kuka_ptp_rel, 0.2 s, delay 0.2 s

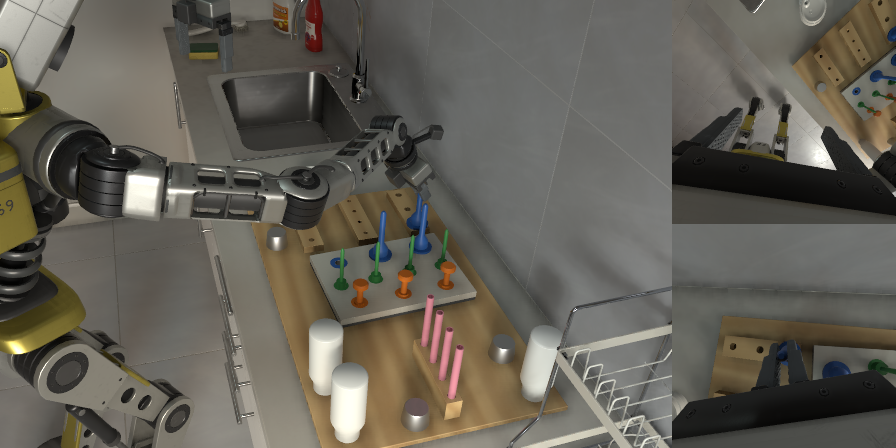R joints 74 42 -69 54 -120 63 30, 666 -406 109, 50 -14 -86, -29 -96 0, 11. L joints 134 0 -102 66 -46 98 -115, 401 -50 396, 0 0 -100, 0 -100 0, 110. Torso joints 383. Base. Camera -454 -1072 949, 63 51 -58, 64 -77 2

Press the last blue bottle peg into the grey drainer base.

R: PTP_REL {A1 2.50, A2 0.35, A3 0.48, A4 0.79, A5 0.50, A6 3.03, A7 -0.48}
R: GRIP(0.0)
L: PTP_REL {A1 -0.03, A2 -0.05, A3 -0.01, A4 -0.09, A5 -0.01, A6 0.02, A7 -0.04}
